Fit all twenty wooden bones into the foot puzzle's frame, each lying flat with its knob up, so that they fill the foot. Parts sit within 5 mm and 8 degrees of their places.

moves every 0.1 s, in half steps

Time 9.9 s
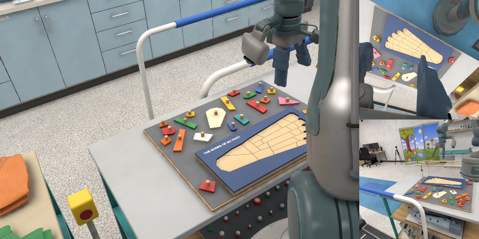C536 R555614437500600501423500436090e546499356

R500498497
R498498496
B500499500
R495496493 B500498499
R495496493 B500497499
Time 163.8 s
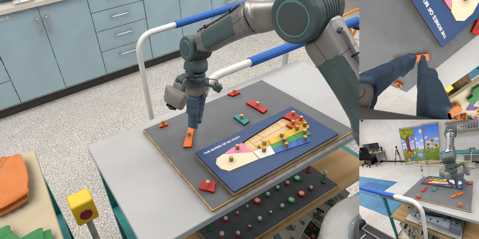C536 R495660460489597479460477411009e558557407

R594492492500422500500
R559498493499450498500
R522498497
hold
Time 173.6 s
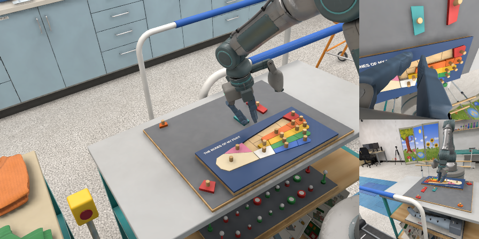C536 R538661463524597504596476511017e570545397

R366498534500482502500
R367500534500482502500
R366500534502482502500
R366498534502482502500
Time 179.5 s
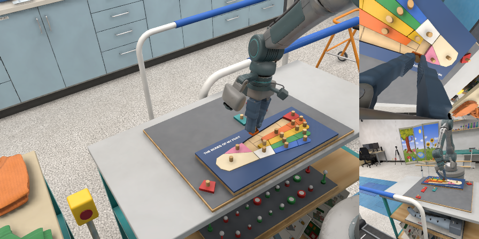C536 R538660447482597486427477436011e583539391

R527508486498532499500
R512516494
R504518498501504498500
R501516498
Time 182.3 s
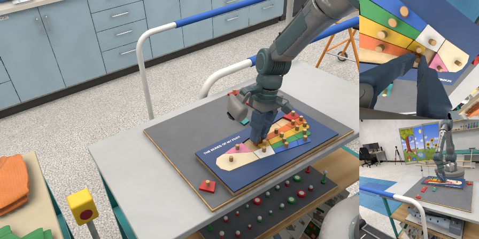C536 R541669446481597488421478443011e583540393

hold
hold
R501498498500500500506
hold
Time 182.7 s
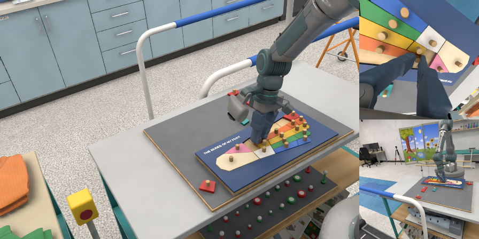C536 R541669446481597488421478443016e583540393

R500494500
R498488499
R499476497
R498464499500502500500
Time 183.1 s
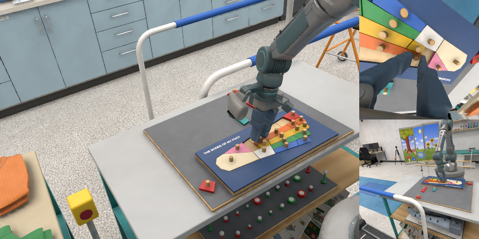C536 R541666446481597488421478443017e583539392

R498460511500510500500
R496466526500522500500
R494478550500540500500
R492490568499558502500
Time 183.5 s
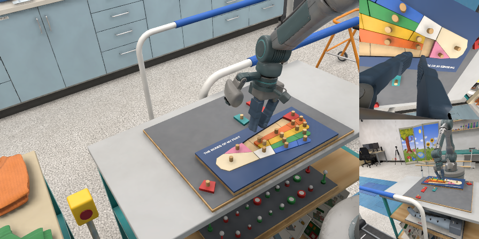C536 R540661451480597491413478456017e585539390

R491496587499574502500
R490498597500582500500
R490496604502588500500
R491498602502586502500
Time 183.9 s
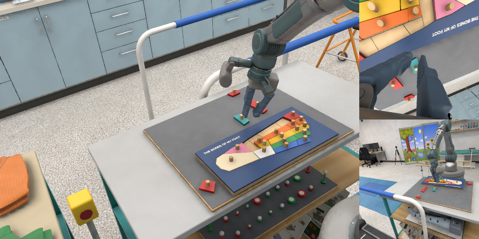C536 R538660472477597503404477515017e583542398

R493498590502576502500
R496500575503562501500
R496506550503544501500
R498512529503528501500
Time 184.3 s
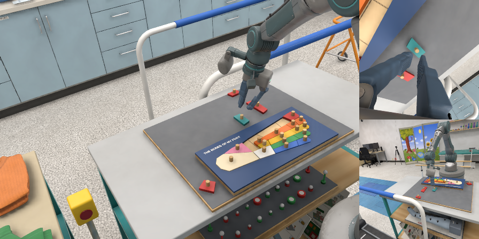C536 R537662486479597512418476551017e581546405

R499512513
R500506503502504499500
hold
hold
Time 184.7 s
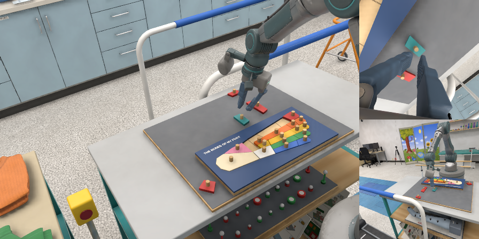C536 R537663487480597513419476554017e580547406

hold
R495508491
R491520485
R489528483
R493528488
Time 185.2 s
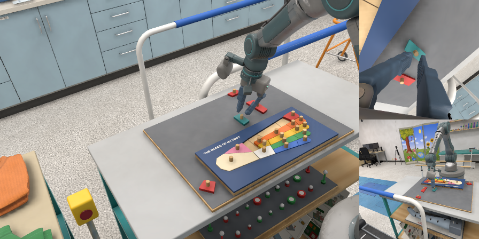C536 R535667485480597513419476554017e579548407

R498524494
R502522496
R503514498
R500506497502500499493
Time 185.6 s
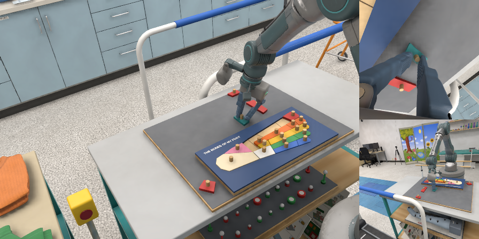C536 R535671485480597513419476554017e578549409

R500502497
hold
R502498499500500500497
hold
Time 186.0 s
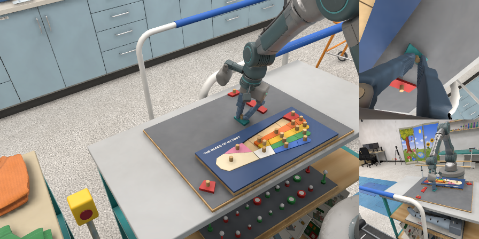C536 R535672484480597514419476554011e578549409

hold
hold
R500492500
R500484500
R500472500
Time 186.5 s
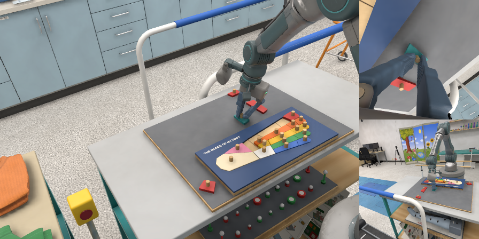C536 R535670485480597514419476554011e578549408

R500462497500498500500
R501456492500488500500
R501454484500474500500
R498460474500454500500
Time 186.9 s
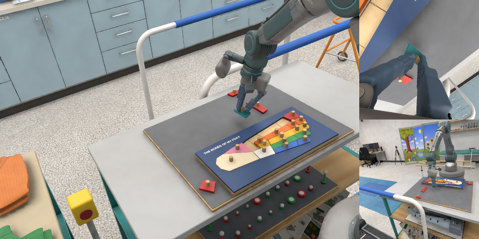C536 R535662483479597511413476544011e580546404

R498470463500434500500
R498484454500416500500
R499494447498406501500
R498498443498400500500
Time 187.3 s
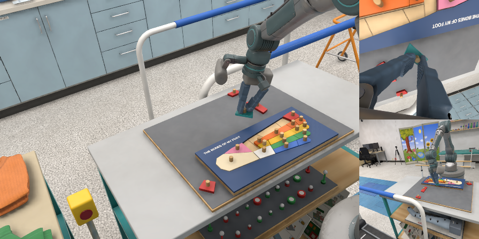C536 R534659474476597498404476488011e581544402

R500498444498398500500
R502498442498398498500
R503498444499400497500
R504498446500400500500
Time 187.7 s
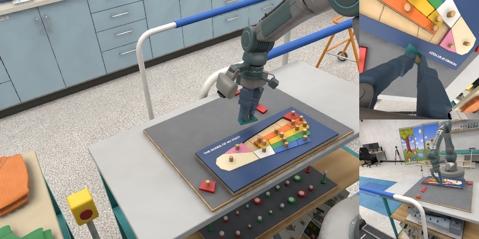C536 R535659464483597486428478434011e580545402

R507498447500398500500
R506498447499398499500
R505498447499400498500
R507498450499400498500
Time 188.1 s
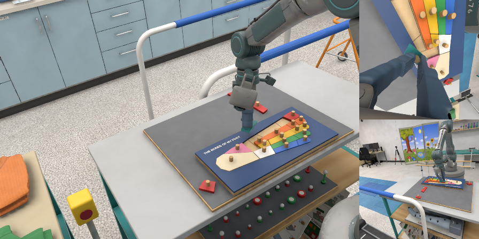C536 R536660453498598478496478402011e577544399

R507498452500400500500
R507496452498400500500
R507498455498402500500
R505498461500414500500
